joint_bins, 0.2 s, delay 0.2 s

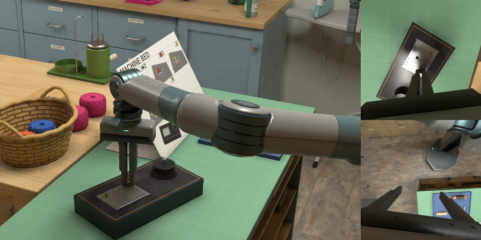R joints 150 62 -106 121 -46 108 -118, 364 -337 295, 0 0 -100, 0 100 0, 128. L joints 121 60 -123 81 -74 86 133, 618 535 69, 0 0 -100, 89 45 0, 8. Torso joints 600. Base. Camera -193 1541 843, 50 -76 -42, -83 -56 3

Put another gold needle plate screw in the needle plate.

128 128 128 128 128 128 128 255 125 129 134 128 126 130 70 0 128 128 128 128
